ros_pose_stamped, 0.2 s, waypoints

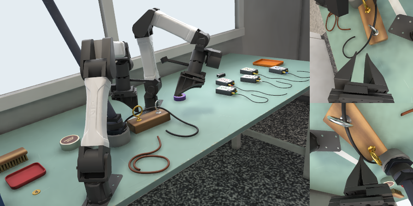R 46 132 69, -3 -7 -100, 28 -96 5, 0. L 203 192 113, -25 -56 -79, -27 82 -50, 26. Camera 407 -840 504, -26 89 -37, 97 23 -12
right_pose: {position: {x: 0.0460, y: 0.1320, z: 0.0688}, orientation: {x: 0.989, y: 0.141, z: -0.021, w: 0.031}}
right_gripper: {position: 0.0000}
left_pose: {position: {x: 0.2035, y: 0.1922, z: 0.1132}, orientation: {x: 0.095, y: -0.940, z: 0.283, w: 0.163}}
left_gripper: {position: 0.0258}

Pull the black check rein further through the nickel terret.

right_pose: {position: {x: 0.0461, y: 0.1338, z: 0.0738}, orientation: {x: 0.989, y: 0.144, z: -0.022, w: 0.028}}
right_gripper: {position: 0.0280}
left_pose: {position: {x: 0.2032, y: 0.1923, z: 0.1129}, orientation: {x: 0.093, y: -0.940, z: 0.284, w: 0.163}}
